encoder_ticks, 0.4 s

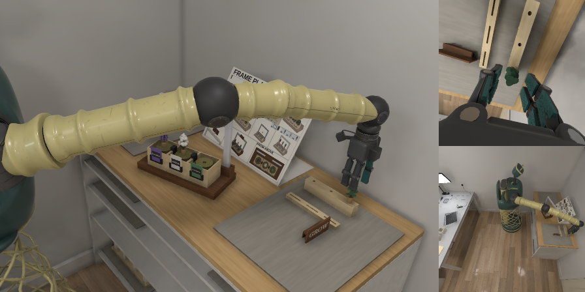R joints 113 35 19 40 -32 -75 -106, 929 -660 138, 0 0 -100, 100 1 0, 48. Torso joints 628. Base. Camera -118 -1201 915, 57 63 -53, 76 -65 4
3338,2447,2266,2504,1681,1198,837,48,628,0,0,2048

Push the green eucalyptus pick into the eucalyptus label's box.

3327,2448,2265,2509,1684,1213,843,48,628,0,0,2048
